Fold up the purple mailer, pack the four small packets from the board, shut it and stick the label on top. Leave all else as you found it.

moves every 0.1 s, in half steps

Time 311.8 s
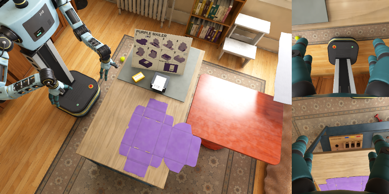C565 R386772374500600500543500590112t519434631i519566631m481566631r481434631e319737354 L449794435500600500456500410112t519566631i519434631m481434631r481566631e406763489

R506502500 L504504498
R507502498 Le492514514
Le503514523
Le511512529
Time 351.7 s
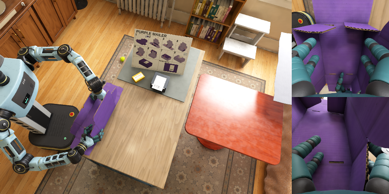C565 R435819334544533584590484459069t518458631i519543631m481543631r481458631e339812278 L440801382500600500593500464085t519551631i519449631m481449631r481550631e394754438

hold
Ri500495500
hold
L513506498
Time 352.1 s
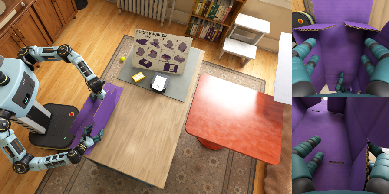C565 R435819334544533584590484459069t518458631i519543631m481543631r481457631e339812278 L440801382500600500593500463085t519551631i519449631m481449631r481551631e394754438

Rr500492500 L517506497
Rm500500501
hold
Rm500501500
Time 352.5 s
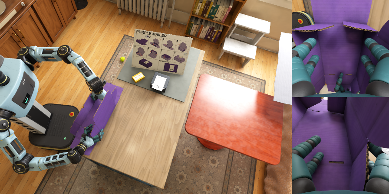C565 R435819334544533584590484459069t518458631i519543631m481543631r481457631e339812278 L441801382500600500593500463085t519551631i519449631m481449631r481551631e394754436

hold
Rr500491500
Ri500496500
L505506530494512494500
L498510581488528486500
L495512627482542478500
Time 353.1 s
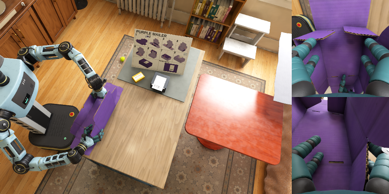C565 R435819334544533584590484459069t518458631i519543631m481543631r481457631e340812278 L441802386503600498591496459085t519551631i519449631m481449631r481551631e394754444

L490512653478550474500
L490512659475552474500
L490512659475554474500
Rm500499500 L493512656475554474500
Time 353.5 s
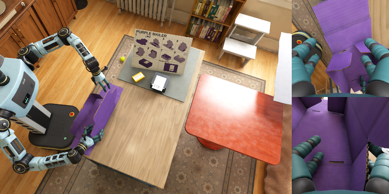C565 R435819334544533584590484460069t518458631i519543631m481543631r481458631e339812278 L439803410516597483574477437085t519551631i519449631m481449631r481551631e385758476

L495514653477554472500
L505540640464548466500
Rr500490500 L516580623444538460500
L527614605427528455500
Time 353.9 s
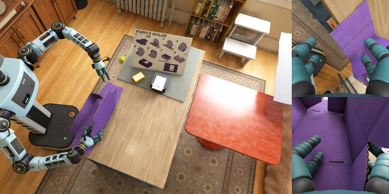C565 R435819334544533584590484460069t518458631i519543631m481543631r481458631e340812278 L439810434526585453545447428085t519551631i519449631m481449631r481551631e367766496

L536628595418522453500
Rr500490499 L539630578425512454500
L535626550440502462500
L527626523454496470500e486552498
